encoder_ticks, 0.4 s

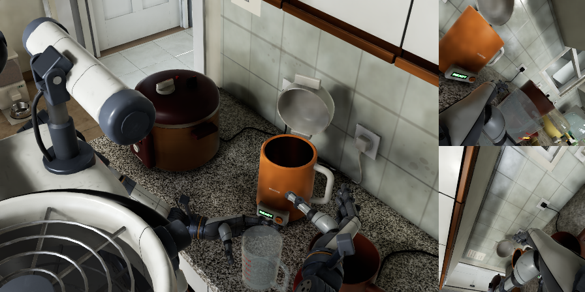R joints 8 13 41 128 -98 82 -113, 407 -211 422, 30 95 10, 94 -27 -22, 96, tips 15 -12 123, 21 106 124, 4 106 125, -13 107 122, -28 104 102. L joints 26 31 -77 73 44 33 81, 421 -38 104, 6 -100 -7, -100 -6 -5, 96, tips 13 27 114, 21 -121 114, 4 -122 116, -13 -122 112, -29 -118 91. Torso joints 735. Camera -144 -636 1081, 47 62 -63, 80 -60 0
2135,2191,2516,3504,936,2984,762,96,15,-12,123,21,106,124,4,106,125,-13,107,122,-28,104,102,2342,2396,1166,2874,2554,2425,2973,96,13,27,114,21,-121,114,4,-122,116,-13,-122,112,-29,-118,91,735

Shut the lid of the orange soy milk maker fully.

2135,2191,2516,3504,936,2984,762,96,15,-12,123,21,106,124,4,106,125,-13,107,122,-28,104,102,2343,2558,1177,3000,2552,2423,3003,96,15,28,113,21,-121,114,4,-122,116,-13,-123,112,-29,-119,90,735
